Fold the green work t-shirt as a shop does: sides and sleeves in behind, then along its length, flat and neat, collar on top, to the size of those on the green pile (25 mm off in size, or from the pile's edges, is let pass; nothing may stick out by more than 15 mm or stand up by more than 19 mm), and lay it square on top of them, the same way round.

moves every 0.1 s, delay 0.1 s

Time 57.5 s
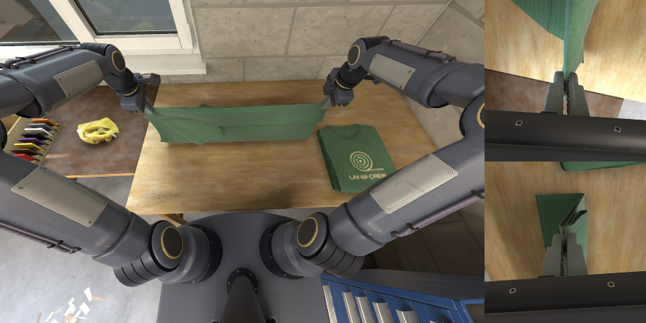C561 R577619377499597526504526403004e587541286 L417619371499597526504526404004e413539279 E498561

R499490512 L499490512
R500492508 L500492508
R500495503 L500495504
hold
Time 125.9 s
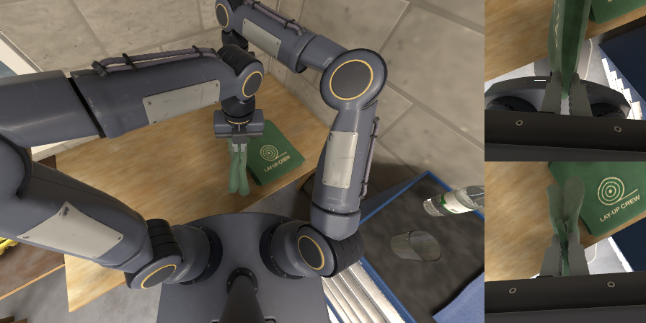C561 R496606376500600500600500504007e549552318 L498606319500600500600500504008e440529269 E498561

hold
hold
hold
hold
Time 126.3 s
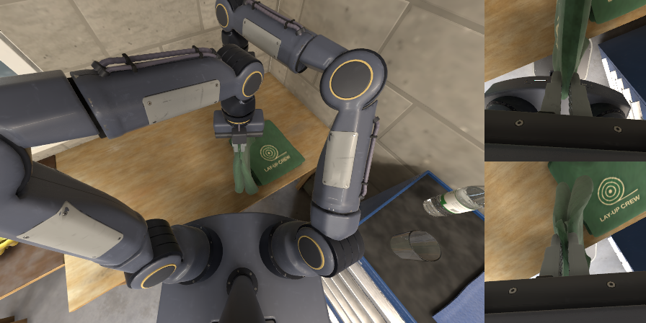C561 R496606376500600500600500504007e549552318 L498606319500600500600500504008e440529269 E498561

hold
hold
hold
hold
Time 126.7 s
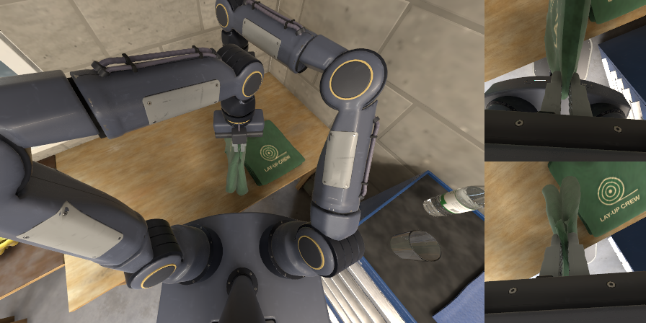C561 R496606376500600500600500504007e549552318 L498606319500600500600500504008e440529269 E498561

hold
hold
hold
hold
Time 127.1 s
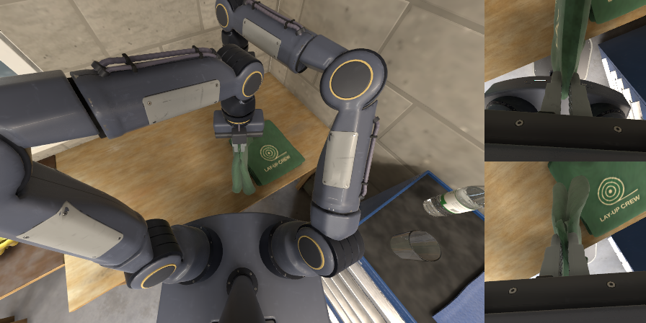C561 R496606376500600500600500504007e549552318 L498606319500600500600500504008e440529269 E498561

hold
hold
hold
hold
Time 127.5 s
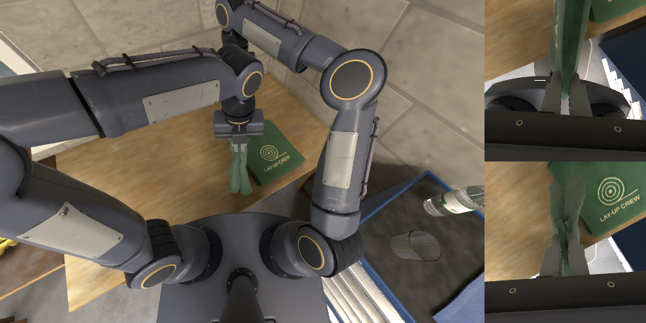C561 R496606376500600500600500504007e549552318 L498606319500600500600500504008e440529269 E498561

hold
hold
hold
hold
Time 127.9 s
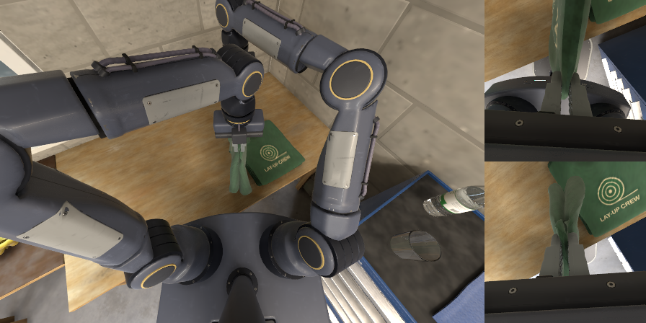C561 R496606376500600500600500504007e549552318 L498606319500600500600500504008e440529269 E498561

hold
hold
hold
hold
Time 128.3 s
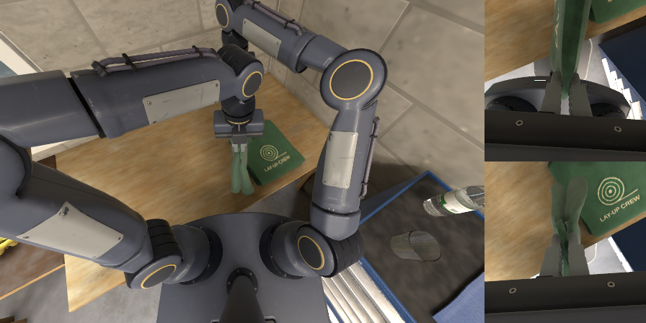C561 R496606376500600500600500504007e549552318 L498606319500600500600500504008e440529269 E498561

hold
hold
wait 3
L500499500
R501499500500501500500 L500499500500501500500
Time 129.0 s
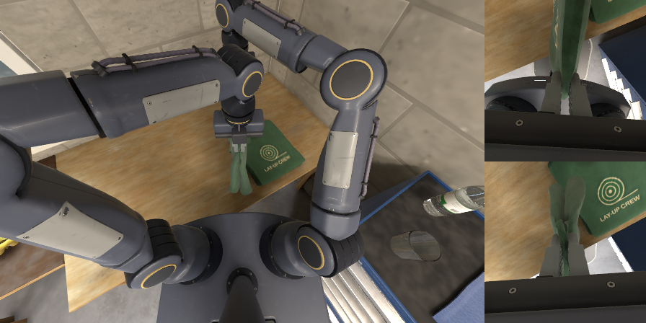C561 R496606376500600500600500504007e549552318 L498606319500600500600500504008e440529269 E498561

R502499502500502501500 L499500502500502501500
R503499504500502501500 L499500503500502501500
R504499506500502502500 L498499505500502502500
R504500506500503502500 L497499506500503502500
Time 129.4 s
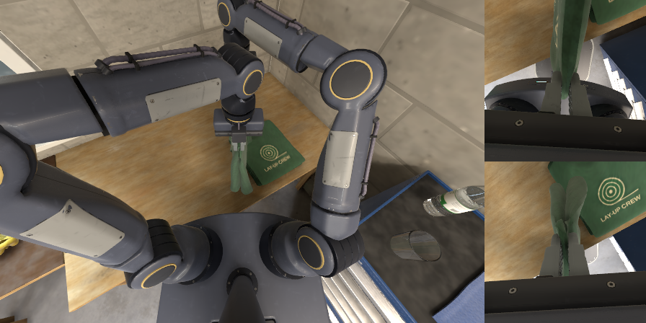C561 R496606377499600500600501501007e549553319 L498606320499600500600501502008e441529270 E498561

R505499508500504502500 L497500508500504502500
R505499509500505502500 L497499509500505502500
R506500510501505503500 L497499511500505503500
R507500511501505503500 L497500512501505503500
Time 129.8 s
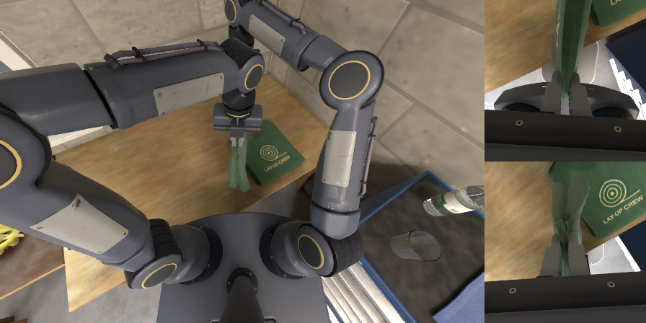C561 R498606381496600499600504496007e550554320 L496606324496600500600504496008e443529272 E498561

R508499512500506503500 L496499513501506503500
R507499513500506503500 L495499514501506504500
R508499514501507504500 L495499516501506504500
R509499514501507504500 L496499516501507504500
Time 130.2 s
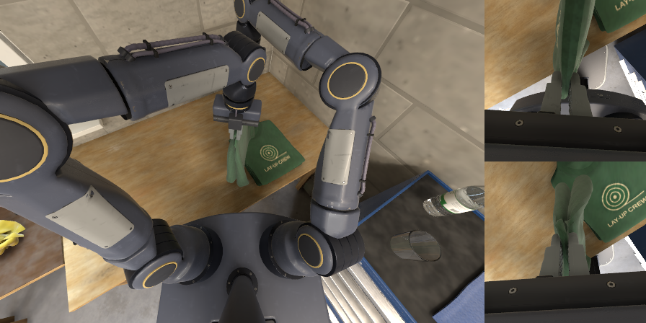C561 R502606387491600501599509487007e551556322 L494606331491600502599509488008e446530276 E498561

R509499515501507504500 L495499517501508504500
R509499516501508504500 L495500518501508504500
R510499516501508504500 L494500519501508505500
R510499516502508504500 L495499520501508505500
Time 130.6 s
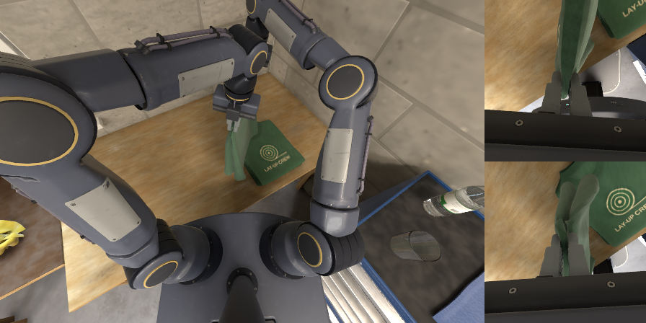C561 R505606393486599503597515478007e552559324 L493606337486599503597514479008e449531280 E498561

R510500516502508505500 L495500522502508505500
R510500516502509505500 L494500522502508504500
R510500516502509504500 L494500522502509504500
R510499517502509504500 L494499523502509505500
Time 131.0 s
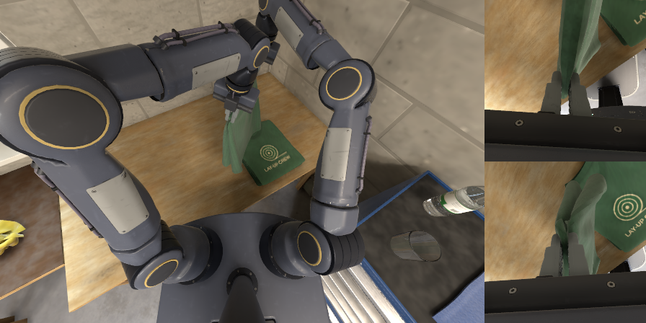C561 R510606400480598507592522467007e554562326 L491606347479598507592522467008e452533285 E498561

R510500516502509505500 L494499523502509505500
R510500516502509505500 L495500524503509504500
R510500516503509504500 L495500524503509504500
R510500515503508504500 L494501524503508505500
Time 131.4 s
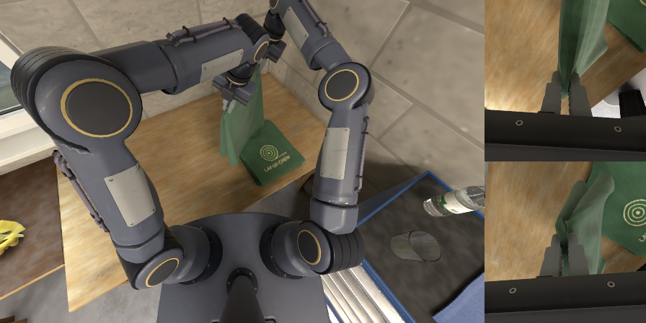C561 R515606409473595514584530454007e555565328 L488606359474596514584530455008e455535290 E498561

R510500515503509504500 L494500524503508504500
R509501515503509504500 L495500525503509504500
R508501514503508504500 L495501524503509504500
R508500514503508504500 L495501524504509504500
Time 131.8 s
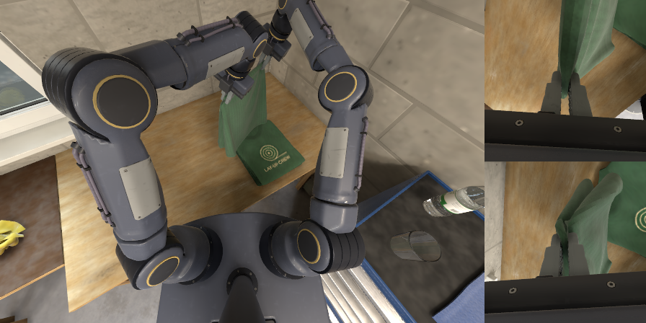C561 R519607416470593521575537445007e557567329 L486607371470593521575537445008e458538295 E498561

R508500513504509504500 L496501524504508504500
R508501512504509503500 L496501523503508504500
R508501512503508503500 L496501523503508503500
R507501512503507503500 L496501522504508503500
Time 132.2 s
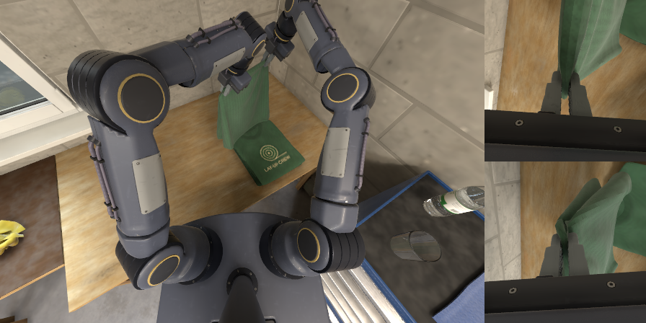C561 R522608422468590529566543439007e559569330 L484608380468590528567543439008e460541300 E498561

R506502511503507503500 L496501522504508503500
R506501510503507503500 L497501520503507502500
R506501509503507502500 L497501519503506502500
R506501509503507502500 L497501519503506502500
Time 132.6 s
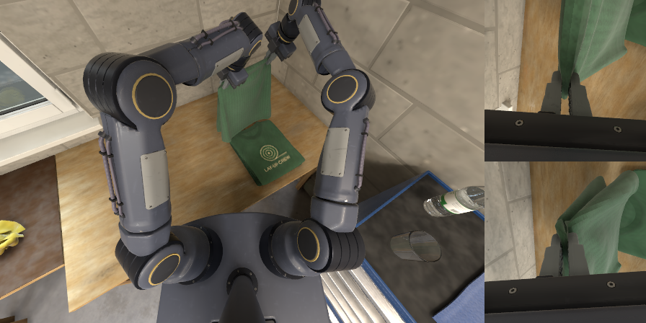C561 R526609428468587537556549433007e560570330 L483609392468587537556549433008e461544303 E498561

R505501508503506502500 L498501518503506502500
R504501507503506502500 L498501516503506502500
R503501506503505502500 L498501515503505502500
R503500506503505501500 L498501513503505502500
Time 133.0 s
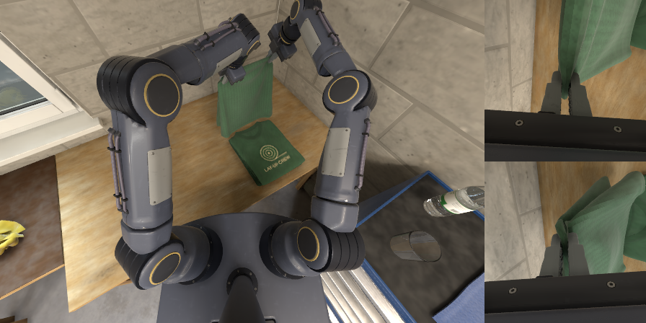C561 R528610433469585543548553430007e561571330 L482610400469585543549553431008e461547307 E498561

R503500505502504501500 L498501511502504502500
R502500503501503501500 L498500510502503501500
R502501503501503501500 L499500508502503500500
R501500502502503501500 L499500505501503500500
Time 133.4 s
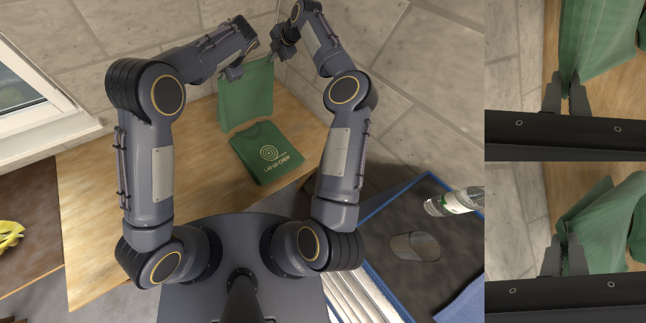C561 R530611435470583547544556429007e562571331 L481610405470583547544556430008e462549309 E498561

R501499500 L499499503501502501500
R501499499 L499499501
R500499499 L500499500
R499499499
